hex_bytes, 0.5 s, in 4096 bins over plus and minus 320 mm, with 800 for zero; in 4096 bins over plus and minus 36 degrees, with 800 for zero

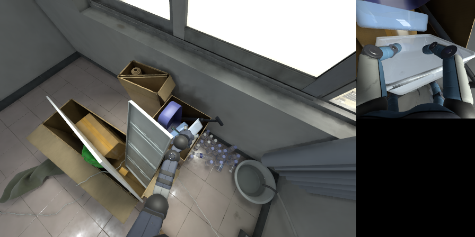R 67 784 225, 22 89 40, 97 -24 0, 90, tips 0 -50 146, 38 -8 145, -4 55 148, -50 3 147. Base. Head 34 66. Camera 1444, 0 91 41, 100 0 0

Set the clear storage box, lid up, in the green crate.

81180F7D580080080080C80080080080080080080C8027FF800800800800800800800800
